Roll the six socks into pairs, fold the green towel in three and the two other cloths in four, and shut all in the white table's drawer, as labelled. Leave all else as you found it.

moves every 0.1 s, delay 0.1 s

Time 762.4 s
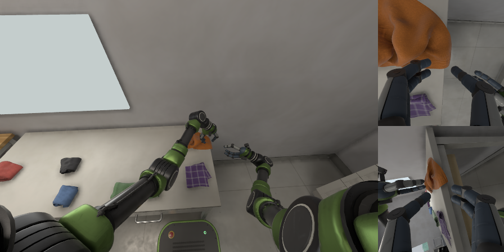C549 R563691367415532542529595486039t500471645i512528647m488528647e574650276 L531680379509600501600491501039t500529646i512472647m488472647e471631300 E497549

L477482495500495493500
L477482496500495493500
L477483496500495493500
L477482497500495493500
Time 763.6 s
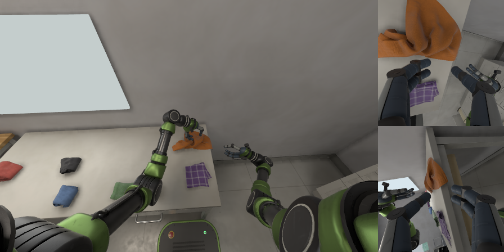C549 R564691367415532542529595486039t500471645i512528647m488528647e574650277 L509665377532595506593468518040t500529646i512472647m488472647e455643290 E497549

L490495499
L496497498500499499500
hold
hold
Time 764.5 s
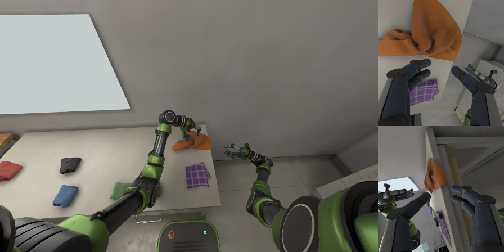C549 R563691367415532541529595486046t500468645i512531647m488531647e574650277 L507664377533594507592466519040t500529646i512472647m488472647e454644289 E497549

R489506509497494492500
R487507511496493490500
R485508512496492490500
R485507512496492489500
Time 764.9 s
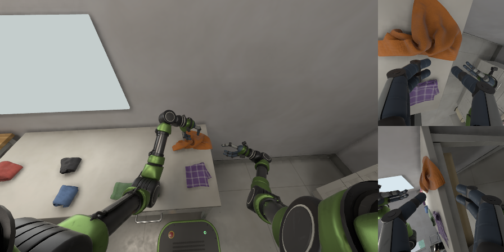C549 R561693370415540535537592485059t500462645i512537647m488537647e575649281 L507664377533594507592466519040t500529646i512472647m488472647e454644289 E497549

R484508510496493490500
R483507510497493491500
R482507509498493492500
R482505509498492493500
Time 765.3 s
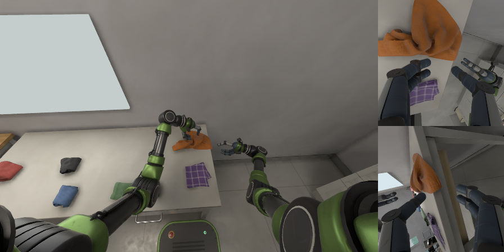C549 R555697374418551525549586485059t500461645i512538647m488538647e574645288 L507664377533594507592466519040t500529646i512472647m488472647e454644289 E497549

R481505507499492493500
R481504507499493495500
R480505505499493496500
R481504505499493497500
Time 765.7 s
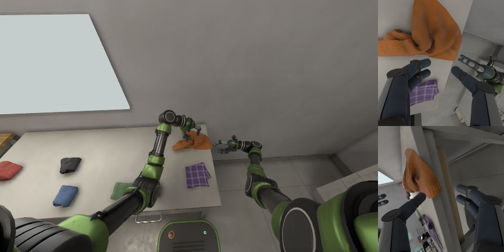C549 R550699376420557518556582488059t500461645i512538647m488538647e574643292 L507664377533594507592466519040t500529646i512472647m488472647e454644289 E497549

R480504504500493497500
R480503504500494498500
R479502503500494498500
R479500502500495498500
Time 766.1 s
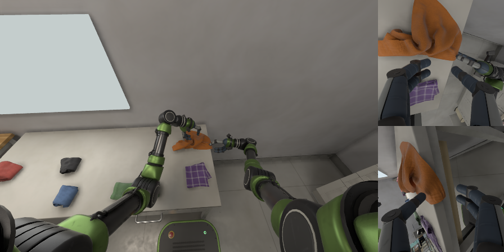C549 R544701378420560511559580492059t500461645i512538647m488538647e573639299 L507664377533594507592466519040t500529646i512472647m488472647e454644289 E497549

R478499501500495498500
R480498499500496498500
R484498499500497498500
R490498498
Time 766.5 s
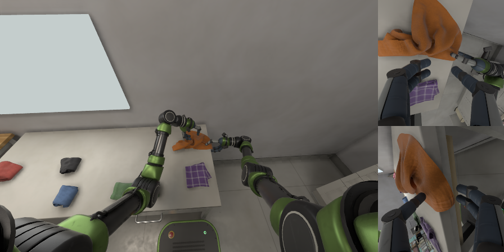C549 R537701379421561506561579495059t500461645i512538647m488538647e570637302 L507664377533594507592466519040t500529646i512472647m488472647e454644289 E497549

hold
R497499499
hold
hold
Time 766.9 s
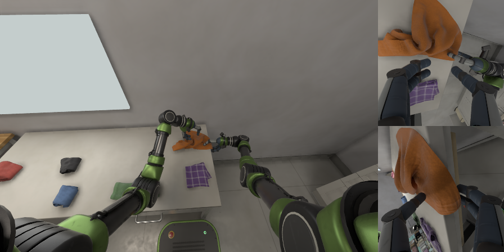C549 R535701379422562505562578496059t500461645i512538647m488538647e569638301 L507664377533594507592466519040t500529646i512472647m488472647e454644289 E497549

hold
R500497498
R501495498
R502492498
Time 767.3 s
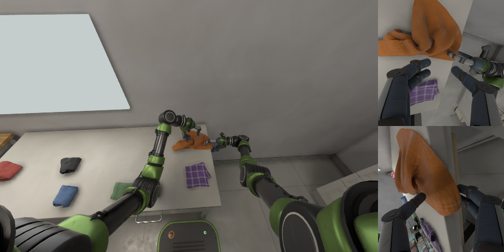C549 R534701379422562505562578496059t500461645i512538647m488538647e569638302 L507664377533594507592466519040t500529646i512472647m488472647e454644289 E497549

R502490499
R502490499
R503490499500500501500
R503490499
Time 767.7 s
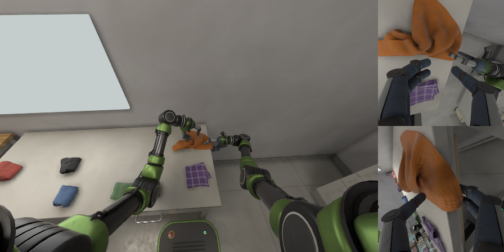C549 R535698379422562505562578496059t500461645i512538647m488538647e569639300 L507664377533594507592466519040t500529646i512472647m488472647e454644289 E497549

R503490499500500502500
R503489498500501503500
R503489499500502503500
R503490499501502504500
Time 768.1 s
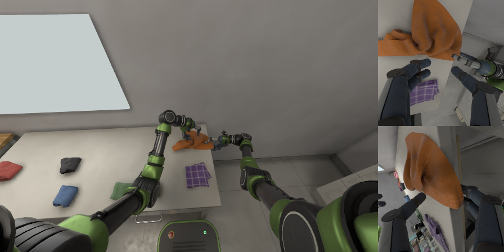C549 R537695379420560506560580495059t500461645i512538647m488538647e569640299 L507664377533594507592466519040t500529646i512472647m488472647e454644289 E497549

R503490499501503504500
R503490498501504505500
R503491498500505506500
R502492499501505505500
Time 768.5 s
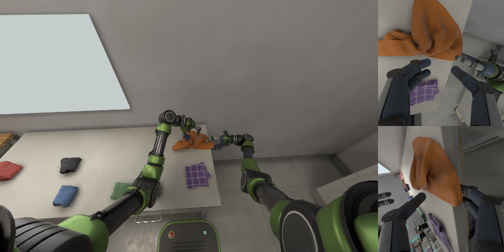C549 R538692379418556509556583494059t500461645i512538647m488538647e570642296 L507664377533594507592466519040t500529646i512472647m488472647e454644289 E497549

R501494499501504504500
R500496499
hold
hold
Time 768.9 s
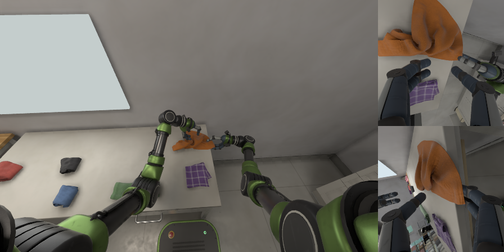C549 R538690379416553513552585492059t500461645i512538647m488538647e569643294 L507664377533594507592466519040t500529646i512472647m488472647e454644289 E497549

hold
R500500499500501501500t500504500i500496500m500496500
R501500499500502501500t500505500i500495500m500495500
R502501499500504501500t500505500i500495500m500495500
R502502499500504500500t500505500i500495500m500495500
R502502498500504500500t500505500i500495500m500495500
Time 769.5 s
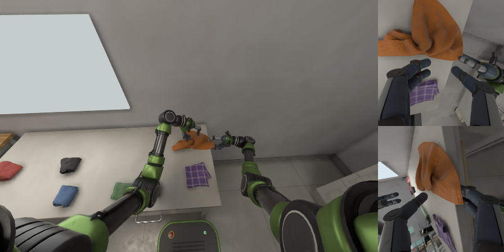C549 R539690379416552515551586491051t500465645i512534647m488534647e569644293 L507664377533594507592466519040t500529646i512472647m488472647e454644289 E497549

R501502498500504500500t500505500i500495500m500495500
R501502498500504500500t500505500i500495500m500494500
R501502499500504500500t500505500i500495500m500494500
R502501499500504501500t500505500i500495500m500494500
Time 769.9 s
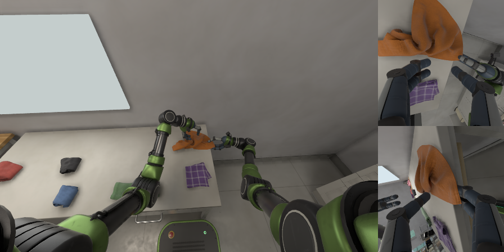C549 R539692379416552519550586488040t500471645i512529647m488528647e569645290 L507664377533594507592466519040t500529646i512472647m488472647e454644289 E497549

R502502499500504501500t500505500i500495500m500494500
R502502498500504501500t500505500i500495500m500494500
R501502498501504500500t500505500i500495500m500494500
R501502498501504500500t500505500i500495500m500494500
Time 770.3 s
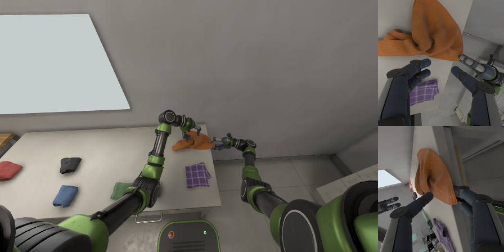C549 R540692379417551522549586486028t500477645i512523647m488521647e569646288 L507664377533594507592466519040t500529646i512472647m488472647e454644289 E497549

R501502498501504500500t500505500i500495500m500494500
R502502498500504500500t500505500i500495500m500494500
R502502498500504500500t500505500i500495500m500494500
R502501499500504501500t500505500i500495500m500494500
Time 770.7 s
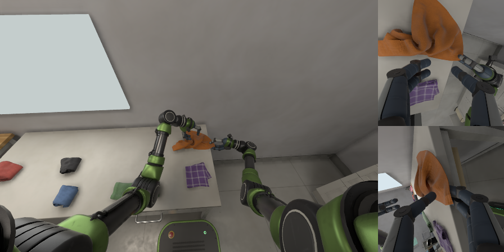C549 R541693379418551526548586485016t500483645i512517647m488515647e568648286 L507664377533594507592466519040t500529646i512472647m488472647e454644289 E497549

R501501499500504501500t500505500i500495500m500494500
R501502498500504501500t500505500i500495500m500494500
R501502498500504500500t500505500i500495500m500494500
R502502498501504500500t500505500i500495500m500494499
